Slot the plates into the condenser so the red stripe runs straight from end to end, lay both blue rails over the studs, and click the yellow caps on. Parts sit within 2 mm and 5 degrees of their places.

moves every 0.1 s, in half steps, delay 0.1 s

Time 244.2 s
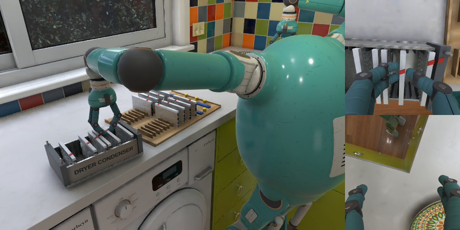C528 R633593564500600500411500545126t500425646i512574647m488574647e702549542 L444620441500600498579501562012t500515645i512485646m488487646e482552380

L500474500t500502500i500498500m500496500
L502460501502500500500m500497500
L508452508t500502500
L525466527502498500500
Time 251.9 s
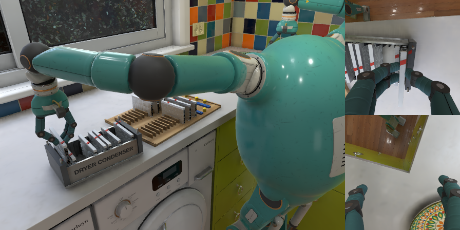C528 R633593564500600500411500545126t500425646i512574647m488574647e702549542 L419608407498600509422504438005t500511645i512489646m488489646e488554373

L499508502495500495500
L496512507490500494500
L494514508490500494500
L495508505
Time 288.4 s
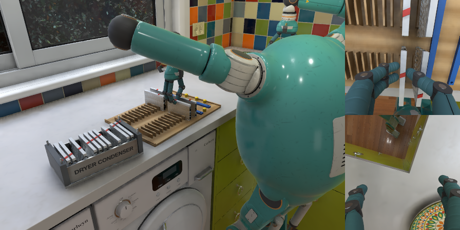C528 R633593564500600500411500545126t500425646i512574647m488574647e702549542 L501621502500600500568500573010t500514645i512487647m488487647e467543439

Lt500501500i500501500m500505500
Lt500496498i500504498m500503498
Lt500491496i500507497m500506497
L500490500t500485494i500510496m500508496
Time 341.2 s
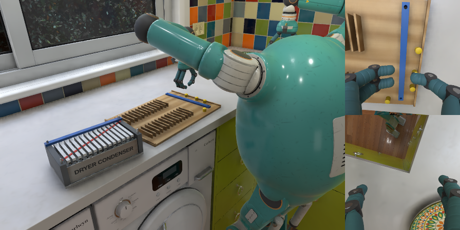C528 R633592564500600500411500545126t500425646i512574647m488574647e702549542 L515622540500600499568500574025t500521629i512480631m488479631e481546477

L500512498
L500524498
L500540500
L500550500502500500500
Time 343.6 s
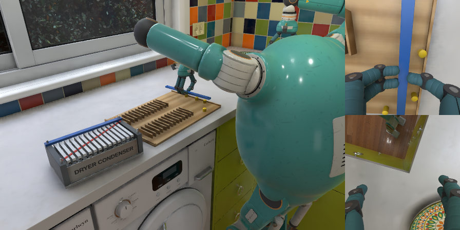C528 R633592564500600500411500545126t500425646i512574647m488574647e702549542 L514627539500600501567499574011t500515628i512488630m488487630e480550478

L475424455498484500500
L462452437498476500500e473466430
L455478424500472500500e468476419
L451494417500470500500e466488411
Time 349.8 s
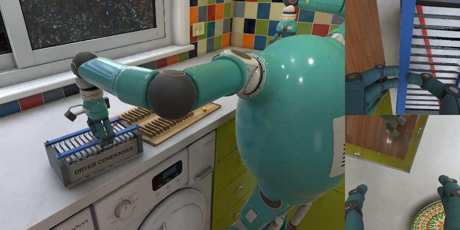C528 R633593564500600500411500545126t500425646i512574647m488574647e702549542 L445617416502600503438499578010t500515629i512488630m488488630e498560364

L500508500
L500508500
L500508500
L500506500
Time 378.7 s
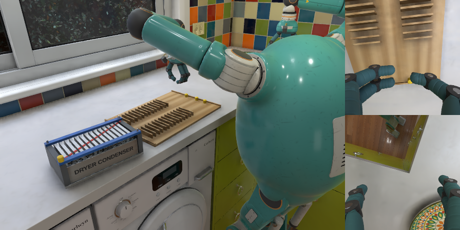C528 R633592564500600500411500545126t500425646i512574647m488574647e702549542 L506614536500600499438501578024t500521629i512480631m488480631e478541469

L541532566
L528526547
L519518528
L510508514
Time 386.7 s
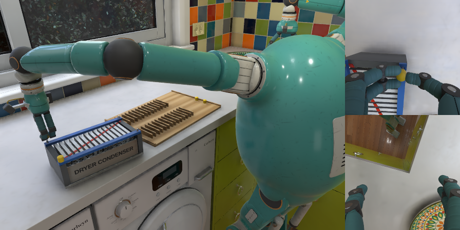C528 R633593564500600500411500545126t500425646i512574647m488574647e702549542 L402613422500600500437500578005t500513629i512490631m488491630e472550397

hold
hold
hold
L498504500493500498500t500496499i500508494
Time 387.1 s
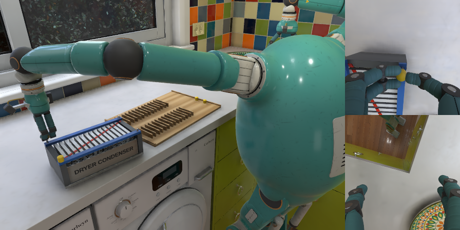C528 R633593564500600500411500545126t500425646i512574647m488574647e702549542 L402614422500600500437500578005t500513629i512490631m488491630e472550397

L498506500488500495500
L498508500491500496500
L500508498496500499500
L500508498
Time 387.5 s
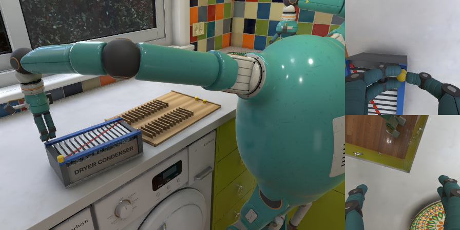C528 R633593564500600500411500545126t500425646i512574647m488574647e702549542 L402615422502600494438506578005t500513629i512490630m488491630e470551400

L500508500
L500508502
L500508500
hold
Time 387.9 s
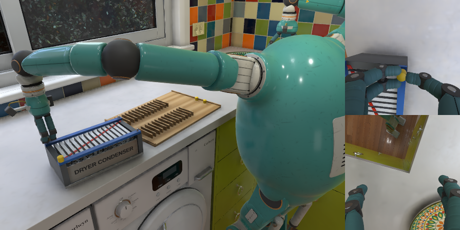C528 R633593564500600500411500545126t500425646i512574647m488574647e702549542 L402617422502600494438506578005t500513629i512490630m488491630e470551400

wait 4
L500498500
hold
L500498500
Lm500502500
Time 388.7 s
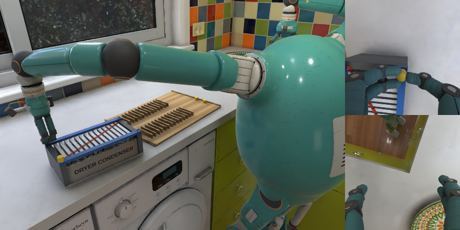C528 R633593564500600500411500545126t500425646i512574647m488574647e702549542 L402617422502600494438506578005t500513629i512490630m488491630e470551400

hold
Lt500494497i500509493m500503499
L500504500t500489494i500513491m500507496
L500508500t500487493i500514490m500509496
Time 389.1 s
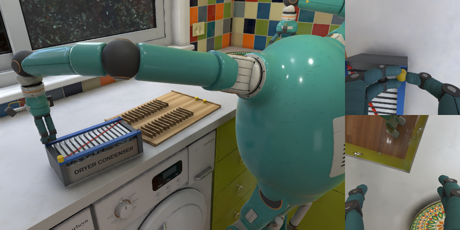C528 R633593564500600500411500545126t500425646i512574647m488574647e702549542 L402617422502600494438506578005t500513629i512490630m488491630e470551400

L500510500t500486492i500515489m500509495
L500510500
L500514500
L500516500500500498500m500508496
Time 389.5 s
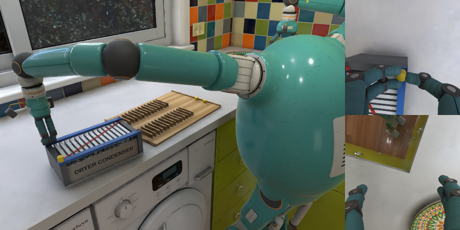C528 R633593564500600500411500545126t500425646i512574647m488574647e702549542 L402618422502600494437506578004t500513629i512490630m488492630e470552400

L500520500
L500522498
L500522498t500486491i500513494m500510495
hold
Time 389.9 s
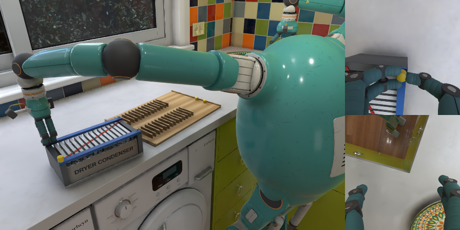C528 R633593564500600500411500545126t500425646i512574647m488574647e702549542 L402618422502600494437506578005t500513629i512490629m488492629e469552401

hold
L500510500
L500500500
L500496500
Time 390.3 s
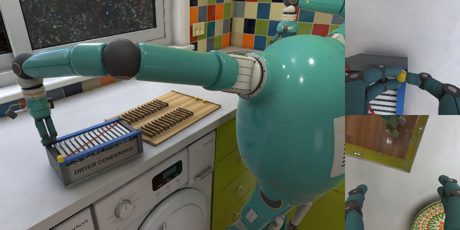C528 R633593564500600500411500545126t500425646i512574647m488574647e702550542 L402618422503600494437506578005t500513628i512490629m488492629e469552401

L500494500
L500494498t500487492i500513494m500509495
Li500513493m500509494
Lt500486491i500514492m500510493
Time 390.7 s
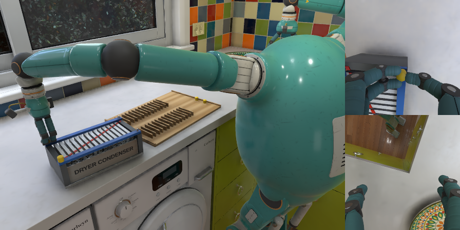C528 R633592564500600500411500545126t500425646i512574647m488574647e702549542 L402618422503600494438507578004t500512629i512490631m488492630e470552401

hold
Lt500489493i500511494m500508495
Lt500496498i500504498m500503498
L500498500t500501500i500499500m500499500
L500500498t500502500i500498500m500498500
Lt500504500i500496500m500497500
Lt500504500i500496500m500496500
Lt500505500i500494500m500492500
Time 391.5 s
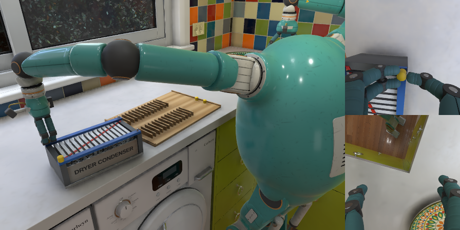C528 R633592564500600500411500545126t500425646i512574647m488574647e702549542 L402618422503600494437507578010t500516630i512487631m488490631e470552401

L500500500t500502500i500496499m500491500
Li500498499m500495500
Lm500499500
L500494502
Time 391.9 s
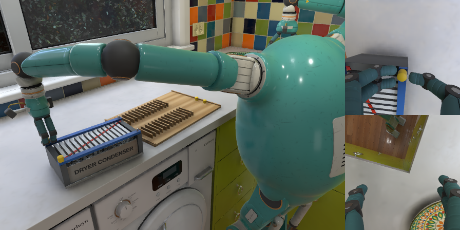C528 R633593564500600500411500545126t500425646i512574647m488574647e702549542 L402618422503600494437507578019t500519630i512483631m488482631e470552401

L500484500502500501500t500502500i500498500m500499500
L500470500505500503500t500503500i500497500m500497500
L502458501509500504500
L518464514509502504500
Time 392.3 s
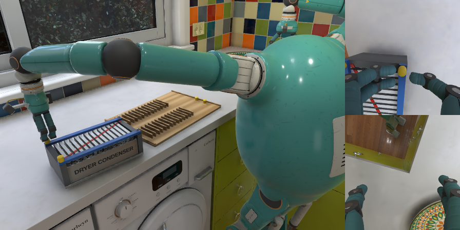C528 R633593564500600500411500545126t500425646i512574647m488574647e702549542 L402613422502600496437504578022t500520629i512481631m488481631e470551399

L538478530
L559492548502504501500
L577498562502506500500
L584498568500508500500
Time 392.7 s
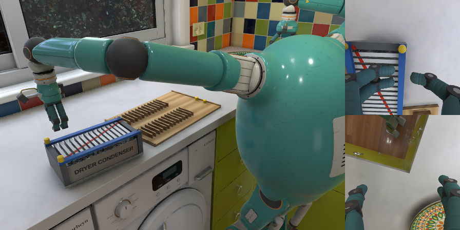C528 R633593564500600500411500545126t500425646i512574647m488574647e702549542 L411609430499600500439500579024t500521630i512480631m488480631e474549392

L587500570500508498500
L587500572501508498500
L585500572501508498500
L585500570500506500500
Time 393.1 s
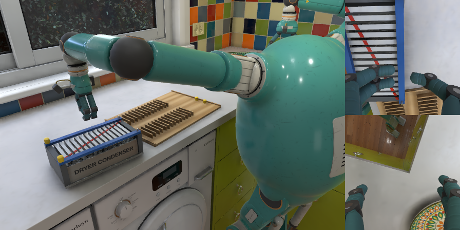C528 R633593564500600500411500545126t500425646i512574647m488574647e702549542 L430608445499600500444500583024t500521630i512480631m488480631e477548388

L587502570500506500500
L587502570501508498500
L585500570501508498500
L585500570501508498500
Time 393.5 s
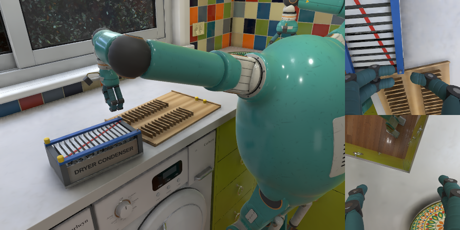C528 R633593564500600500411500545126t500425646i512574647m488574647e702549542 L449609460499600500449500586024t500521630i512480631m488480631e476547391

L585500570500508498500
L585500570500506498500
L585500570500506500500e476498563
L585500570502508500500e479490569
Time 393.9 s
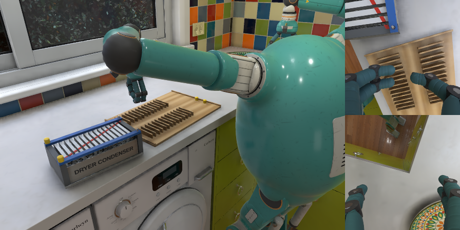C528 R633593564500600500411500545126t500425646i512574647m488574647e702549542 L467609476500600499453500588024t500521630i512480631m488480631e471548400

L587498572502508500500
L587500570500506498500
L587502570500508498500
L585500570502508500500
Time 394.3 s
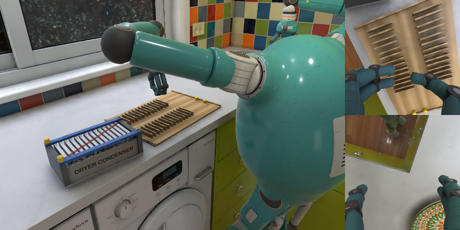C528 R633593564500600500411500545126t500425646i512574647m488574647e702549542 L486609491500600499458500591024t500521630i512480631m488480631e466546418

L585500570502506500500e501490600
L587504570500506498500e509490607
L586510568500508498500e515496607
L584516568502508500500e524502607
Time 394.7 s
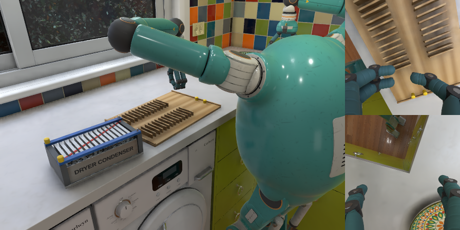C528 R633593564500600500411500545126t500425646i512574647m488574647e702549542 L505609506500600499463500593024t500521630i512480631m488480631e466545440

L582522569502508500500e532504606
L582528567502506500500
L581536565500506500500
L574538558500506500500
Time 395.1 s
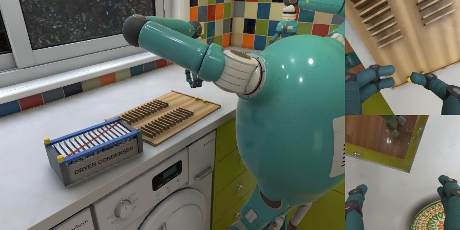C528 R633592564500600500411500545126t500425646i512574647m488574647e702549542 L523615521500600500468500595024t500521630i512480631m488480631e473545464

L562536551502506500500
L543528535
L528520522
L513510509500502500500
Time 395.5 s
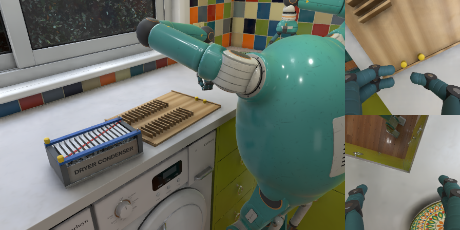C528 R633593564500600500411500545126t500425646i512574647m488574647e702549542 L535621531500600500471500596024t500521630i512480631m488480631e482550480

hold
L500500500
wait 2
L498512500
L498528500
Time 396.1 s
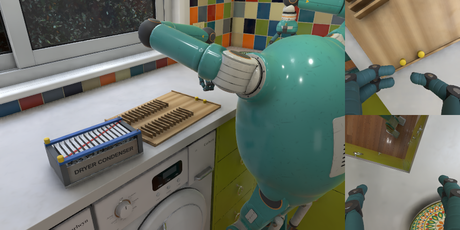C528 R633593564500600500411500545126t500425646i512574647m488574647e702549542 L536622532500600500472500596024t500521630i512480631m488480631e483551482

L500544502
L500554502
L500552500
L500542500502500500500
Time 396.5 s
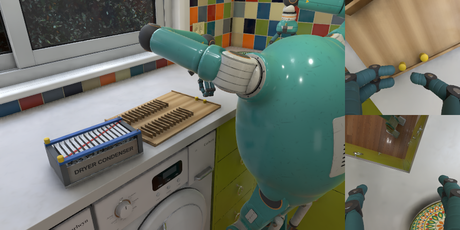C528 R633593564500600500411500545126t500425646i512574647m488574647e702549542 L535631532500600500472500596024t500521630i512480631m488480631e483556483

L500530500
L500520500
hold
hold
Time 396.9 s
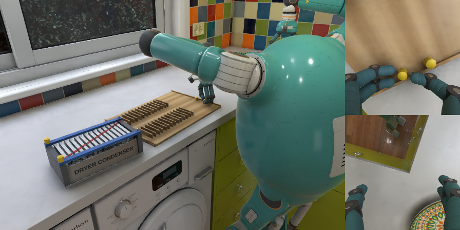C528 R633592564500600500411500545126t500425646i512574647m488574647e702549542 L535638532500600500472500596024t500521630i512480631m488480631e483560484

Lt500496500i500503500m500503500
Lt500494500i500505500m500505500
Li500505500m500505500
Li500505500m500505500
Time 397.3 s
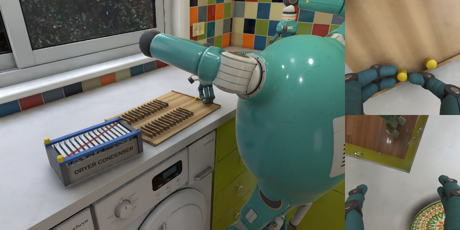C528 R633593564500600500411500545126t500425646i512574647m488574647e702549542 L535638532500600500472500596017t500517629i512483631m488483631e483560484

Lt500498500i500505500m500505500
Lt500498500i500505500m500505500
Lt500497500i500505500m500505500
Lt500501500i500505500m500505500
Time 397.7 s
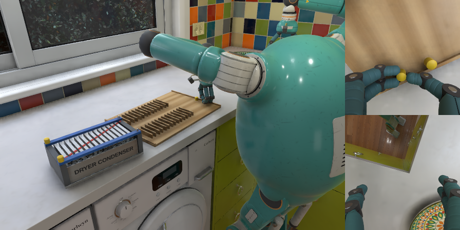C528 R633593564500600500411500545126t500425646i512574647m488574647e702549542 L535638532500600500472500596009t500514629i512488631m488488631e483560484

L500502500t500501500i500501500m500501500
Lt500498498i500502498m500502498
Lt500494497i500503497m500503497
Lt500493497i500504497m500504497
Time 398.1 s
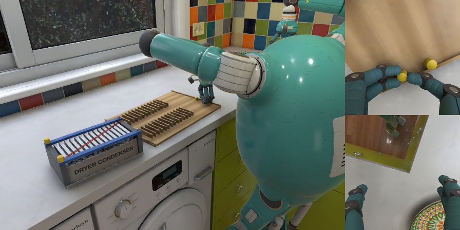C528 R633593564500600500411500545126t500425646i512574647m488574647e702549542 L535638532500600500472500596008t500515629i512490631m488490631e483560484

hold
Li500505498m500505498
hold
Li500506497
hold
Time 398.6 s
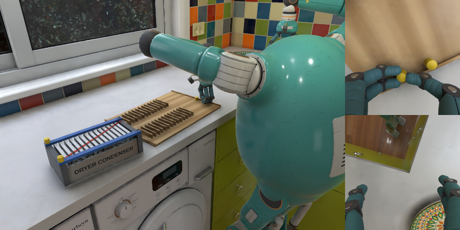C528 R633593564500600500411500545126t500425646i512574647m488574647e702549542 L535638532500600500472500596006t500513628i512490631m488490630e483560484

L500500500
L500492500
L500478500
L500458500e501470494
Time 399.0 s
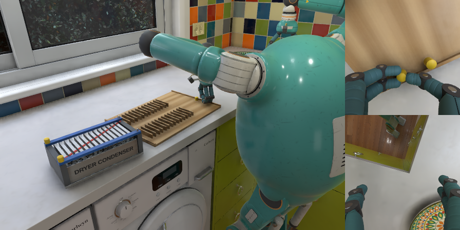C528 R633593564500600500411500545126t500425646i512574647m488574647e702549542 L535637532500600500472500596006t500513628i512490631m488490630e483560484

L500440500e502460489
L494420493
L485406481
L471418458
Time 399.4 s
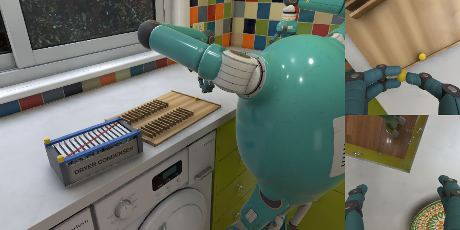C528 R633592564500600500411500545126t500425646i512574647m488574647e702549542 L534622531500600501472499596006t500513628i512490631m488490630e482552481

L456440435
L444466421
L438486414
L437498410
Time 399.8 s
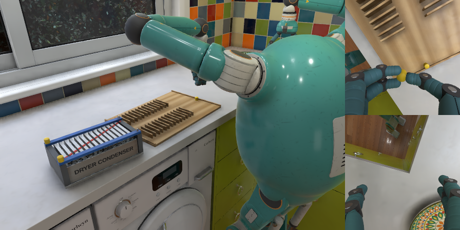C528 R633593564500600500411500545126t500425646i512574647m488574647e702549542 L525611517500600501472499596006t500513628i512490631m488490630e475545466

L439498410498500499500e465496387
L439500410e474498383
L437500410e483502377
L437500410e494504374
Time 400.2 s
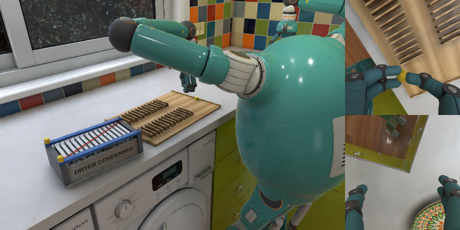C528 R633593564500600500411500545126t500425646i512574647m488574647e702549542 L511611497500600501472500596006t500513628i512490631m488490630e467545442

L437500410e504504370
L440500412
L439500410
L437498410
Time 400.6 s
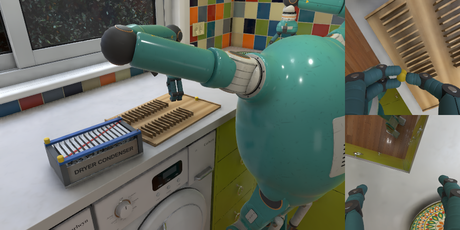C528 R633593564500600500411500545126t500425646i512574647m488574647e702549542 L498611477501600500472500596006t500513628i512490631m488490630e467546413

L438500412
L437500410
L437500410
L438500412e568512414
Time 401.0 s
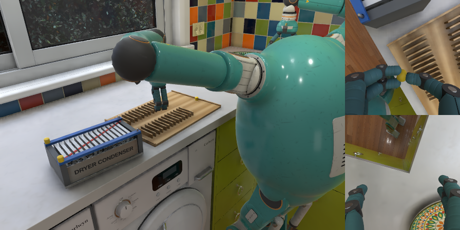C528 R633593564500600500411500545126t500425646i512574647m488574647e702549542 L485611458501600500472500596006t500513628i512490631m488490630e479548386

L438500414e565516427
L449504426e553512446
L458510438
L469510458
